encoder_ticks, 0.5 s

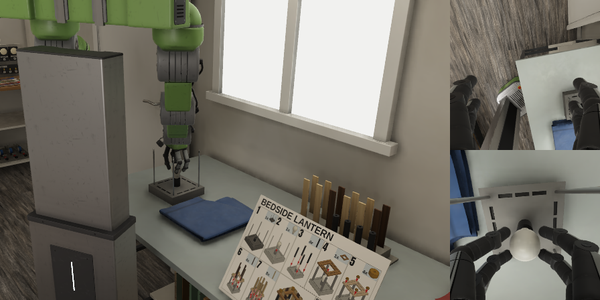R joints -26 26 12 57 141 116 107, 544 30 118, 0 0 -100, 50 87 0, 38, tips 19 -27 146, 18 27 146, -18 27 146, -18 -27 146. L joints 30 -4 86 35 109 161 -142, 470 422 339, 0 -1 -100, 75 -66 0, 126, tips 18 74 147, 18 -74 147, -18 -74 147, -18 74 147. Torso joints 835. Base. Camera -1012 -714 826, 89 30 -34, 34 -94 4
1751,2341,2190,2695,3655,3370,3269,38,19,-27,146,18,27,146,-18,27,146,-18,-27,146,2391,2002,3029,2445,3291,3874,429,126,18,74,147,18,-74,147,-18,-74,147,-18,74,147,835,0,0,2048

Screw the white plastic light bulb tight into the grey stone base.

1752,2322,2241,2653,3662,3358,2564,39,19,-27,146,18,28,146,-18,28,146,-18,-27,146,2391,2001,3029,2445,3291,3874,429,126,18,74,147,18,-74,147,-18,-74,147,-18,74,147,835,0,0,2048
